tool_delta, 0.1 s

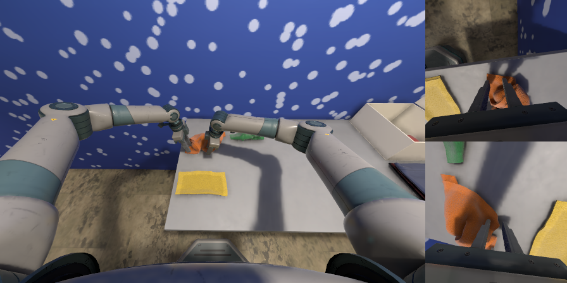R -23 654 506, -21 97 14, -1 14 -99, 34. L -142 664 529, 21 98 0, 0 0 100, 36. Base. Head 0 49. Camera 690, 0 75 66, 100 0 0

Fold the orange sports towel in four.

R502502511 L502500507500500500500 B500500500 E500500
